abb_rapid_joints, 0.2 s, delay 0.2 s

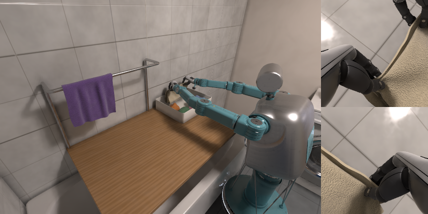R joints 104 7 -83 40 10 -35 75, 890 -104 160, 71 0 -71, 71 -1 71, 3, tips 15 34 125, 22 51 126, 3 52 127. L joints 110 7 -96 32 77 -10 8, 886 75 161, 67 -15 -72, -63 41 -67, 3, tips 16 -34 125, 21 -53 126, 3 -52 127. Torso joints 135. Base. Camera -30 1033 762, 64 -58 -51, -68 -74 -1
T_ROB_R: MoveAbsJ [104.5,6.7,-82.6,40.4,10.0,-35.3,74.6], vmax, fine, tool0;
T_ROB_R: g_MoveTo 3.0;
T_ROB_R: Set_thumb [15.1,33.6,125.1];
T_ROB_R: Set_index [21.7,51.0,125.8];
T_ROB_R: Set_middle [3.4,52.1,126.6];
T_ROB_L: MoveAbsJ [109.6,7.4,-95.6,32.3,77.0,-9.5,8.3], vmax, fine, tool0;
T_ROB_L: g_MoveTo 3.3;
T_ROB_L: Set_thumb [15.7,-34.4,125.5];
T_ROB_L: Set_index [21.1,-53.5,126.4];
T_ROB_L: Set_middle [2.7,-51.9,127.0];
Set_torso [135.1];
Set_base [0.0,0.0,0.0];

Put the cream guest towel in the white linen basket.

T_ROB_R: MoveAbsJ [104.1,7.3,-82.6,41.6,10.7,-36.0,74.0], vmax, fine, tool0;
T_ROB_R: g_MoveTo 0.0;
T_ROB_R: Set_thumb [15.9,47.9,120.3];
T_ROB_R: Set_index [20.4,41.9,122.5];
T_ROB_R: Set_middle [4.4,46.0,123.4];
T_ROB_L: MoveAbsJ [109.2,7.7,-95.6,33.3,74.7,-10.0,10.9], vmax, fine, tool0;
T_ROB_L: g_MoveTo 0.0;
T_ROB_L: Set_thumb [15.9,-49.9,120.0];
T_ROB_L: Set_index [19.9,-43.9,122.2];
T_ROB_L: Set_middle [4.0,-43.8,122.9];
Set_base [-0.1,0.0,0.0];
